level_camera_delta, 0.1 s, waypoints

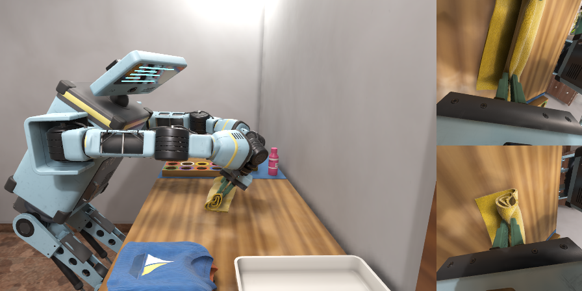R 18 409 1014, -54 82 18, -82 -56 8, 8. L 35 412 1159, -57 82 -7, -82 -56 7, 7. Base. Camera 455, 0 22 98, 100 -2 0

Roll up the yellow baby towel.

R506506500500500504497 L506506500501500504497 B501500500
